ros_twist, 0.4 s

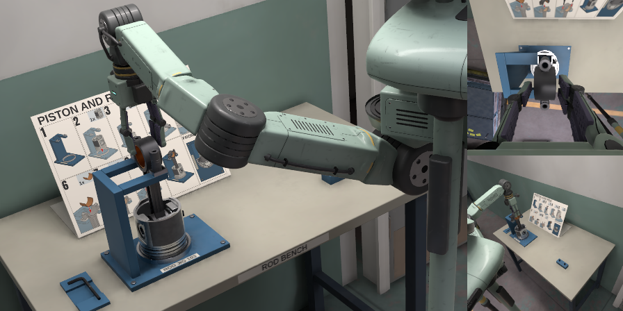R 723 139 1038, -1 0 -100, -41 -91 0, 48. Base. Camera -239 1142 1711, 53 -71 -47, -83 -54 -11

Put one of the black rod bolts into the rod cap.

twist: {linear: {x: -0.012, y: -0.027, z: 0.078}, angular: {x: 0.00, y: 0.00, z: 0.09}}
gripper: {position: 0.028}
cmd_vel: {linear: {x: 0.000, y: 0.000}, angular: {z: 0.000}}
